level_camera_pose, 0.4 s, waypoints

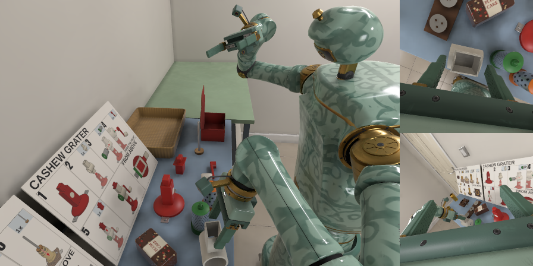R 69 172 731, -66 15 -73, -66 35 67, 110. L 33 479 357, -34 94 -4, -11 0 99, 68. Base. Camera 1436, -1 53 85, 100 1 0
R517543433434515427434535567110 L508620339466594496489500599068 B500500500

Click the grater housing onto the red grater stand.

L506627339466594496489500599068
